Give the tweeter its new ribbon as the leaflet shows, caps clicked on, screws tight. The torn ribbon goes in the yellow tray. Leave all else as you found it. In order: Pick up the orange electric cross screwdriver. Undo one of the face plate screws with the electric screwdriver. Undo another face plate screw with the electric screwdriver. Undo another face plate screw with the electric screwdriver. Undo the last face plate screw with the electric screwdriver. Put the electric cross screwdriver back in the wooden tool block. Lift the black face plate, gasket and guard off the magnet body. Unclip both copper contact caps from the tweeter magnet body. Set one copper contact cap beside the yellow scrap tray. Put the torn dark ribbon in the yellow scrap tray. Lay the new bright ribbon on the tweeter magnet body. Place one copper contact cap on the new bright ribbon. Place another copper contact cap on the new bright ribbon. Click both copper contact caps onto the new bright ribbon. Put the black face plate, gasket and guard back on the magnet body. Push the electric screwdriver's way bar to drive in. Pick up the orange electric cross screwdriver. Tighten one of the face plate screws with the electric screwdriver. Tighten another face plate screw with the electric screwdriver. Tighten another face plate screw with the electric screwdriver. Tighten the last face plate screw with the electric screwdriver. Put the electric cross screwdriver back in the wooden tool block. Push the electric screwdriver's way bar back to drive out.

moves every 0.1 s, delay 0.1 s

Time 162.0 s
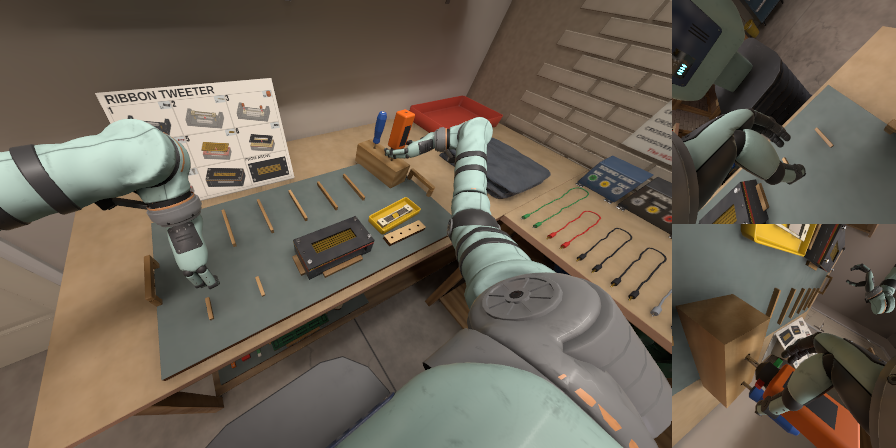C550 R558591409452540578419515443066t513501605i518579606m503579605e581582321 L451591298487597521450476583037t513485604i518436605m503435606e401535255

R499499500t500504500i500496500m500495500
Rt500504500i500496500m500496500
R501498499t500504500m500495500
R502498500t500504500i500496500m500495500
R502498500t500504500i500501500m500495500
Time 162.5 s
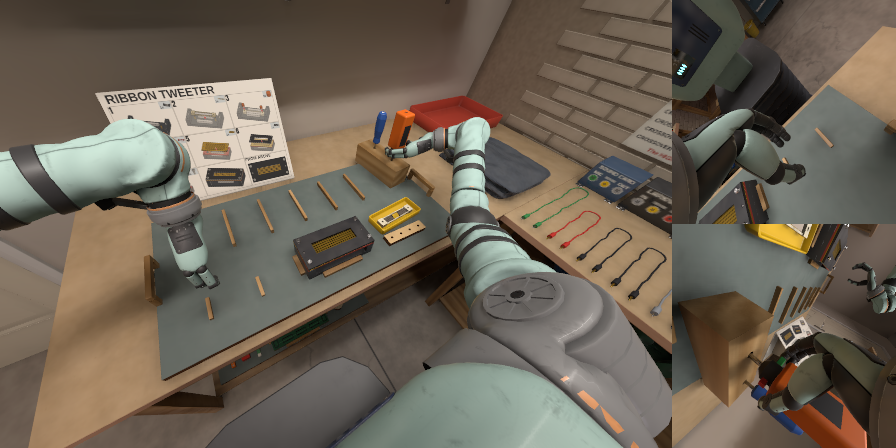C550 R559591410452540578419515443054t513506605i518575605m503571605e580581322 L451591298487597521450475583037t513485604i518436605m503435606e401535255

Rt500504500m500496500
R501499499t500504500
R501499499i500497500m500499500
R500498499t500508499i500492500m500498499
R499498498500499499500t501515498i500487500m500495499
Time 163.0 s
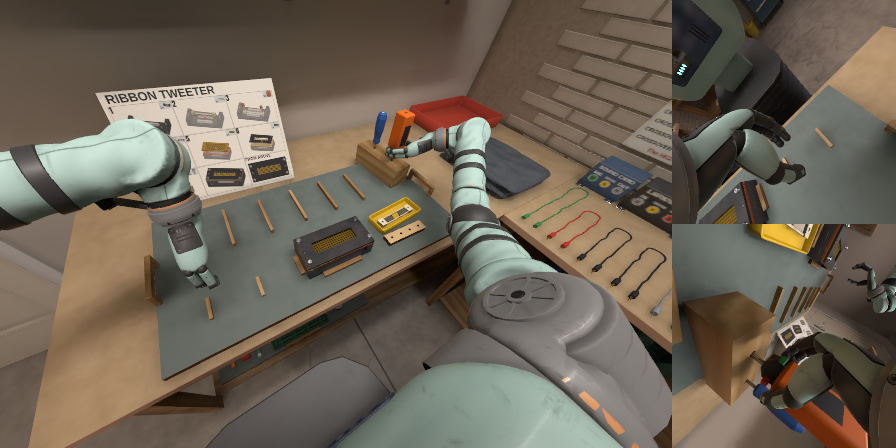C550 R559592411452540578419515443049t513511605i517578605m503567605e580581322 L451591298487597521450475583037t513485604i518436605m503435606e401535255

Rt501516497i500485500m500495499
R500498499500500500500t501518496i500484499m500492499
Ri500489499m500488498
Rt500511498i500492499m500491499
Rt499507499i500495499m501493499
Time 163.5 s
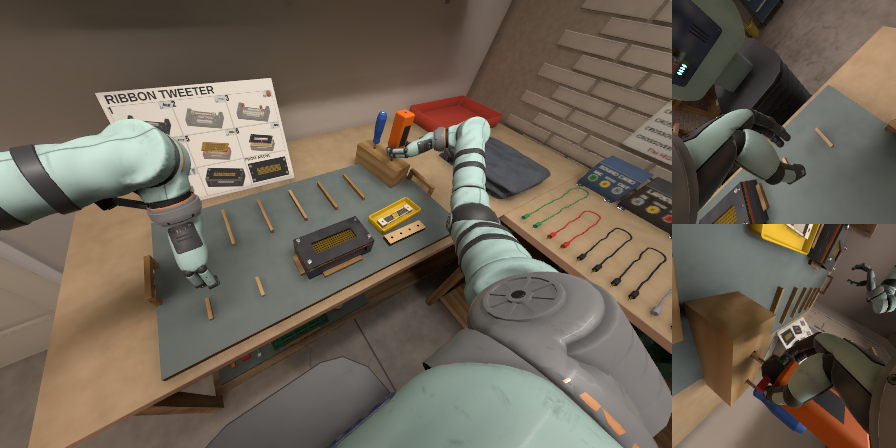C550 R559592411452540578420515443036t514517604i517568605m503565605e580580322 L451591298487597521450475583037t513485604i518436605m503435606e401535255

Rt498504500i500498500m501495500
Rt498503500i501499500m500495499
Rt498501500i501500500m500496499
Rm500497499
R499497498500502500500t500501500i499500500m500499500
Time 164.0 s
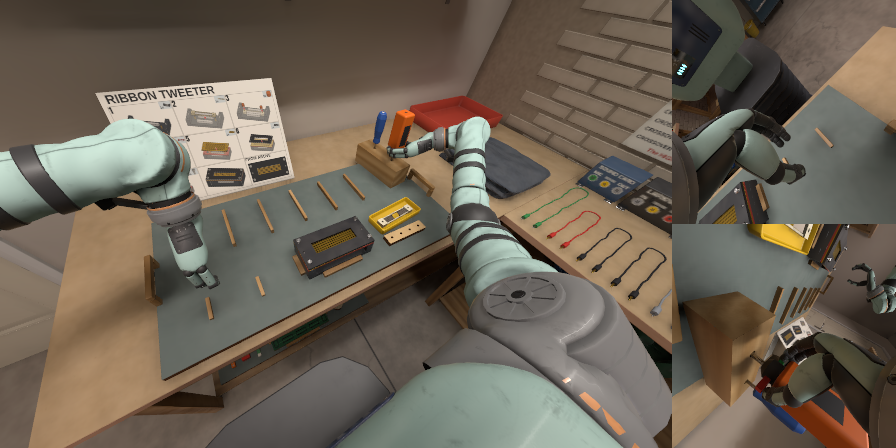C550 R559592411452540578420515443039t513515605i518569605m503565605e580580322 L451591298487597521450475583037t513485604i518436605m503435606e401535255

R499496497500503500500t501500500i499500500m500501500
R499496497t500499500i499501500m500502500
R499496497t499500500m500501500
R501496495t499499500i500502500m500501500
R503495493t499497500i500503500m500502500
